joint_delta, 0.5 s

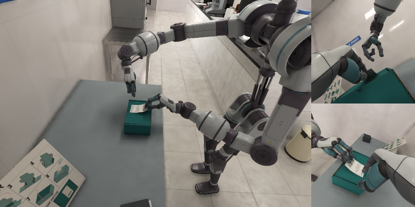R joints 77 36 -82 75 115 -66 -57, 693 -95 942, -21 6 -98, 4 100 5, 17, tips 21 32 153, 23 84 154, 9 55 93. L joints 6 14 -39 106 90 38 -86, 600 -14 900, 88 -5 -47, -47 3 -88, 0, tips 21 -49 153, 30 -64 154, 6 -66 154. Torso joints 559. Base. Camera 637 792 1575, -8 -77 -63, -100 4 8

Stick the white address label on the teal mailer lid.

R496436487460487527515499t500500500i500500500m500500500 L500487501494493514493500t501491497i500508497m500503498 B500500500
